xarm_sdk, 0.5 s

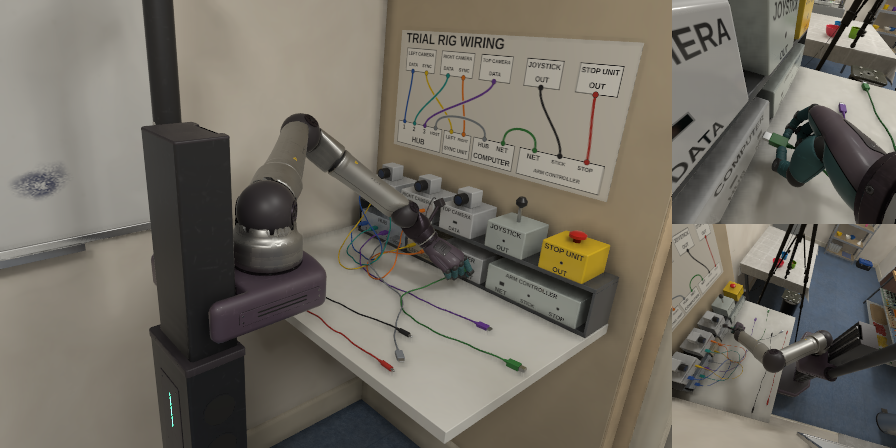R 659 -33 36, 50 1 -87, 2 -100 0, 5, tips 20 33 106, 19 60 108, 6 45 62, -10 43 55, -22 42 50. Base. Camera -447 -806 683, 60 71 -36, 77 -64 4
arm.set_servo_cartesian([659.0, -32.6, 36.4, -179.8, -29.7, 0.8])
arm.set_gripper_position(41)
arm.move_thumb(19.5, 33.0, 106.4)
arm.move_index(18.9, 59.7, 107.9)
arm.move_middle(6.4, 45.4, 61.9)
arm.move_ring(-9.9, 43.5, 55.2)
arm.move_little(-22.1, 42.3, 50.0)
base.move(0.0, 0.0, 0.0)

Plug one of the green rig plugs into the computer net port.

arm.set_servo_cartesian([668.4, -34.0, 35.5, -179.5, -28.0, 2.6])
arm.set_gripper_position(0)
arm.move_thumb(20.6, 44.0, 101.2)
arm.move_index(20.2, 49.1, 102.3)
arm.move_middle(6.4, 45.5, 62.6)
arm.move_ring(-10.1, 43.5, 55.8)
arm.move_little(-21.8, 42.4, 49.9)
base.move(0.1, 0.0, 0.0)
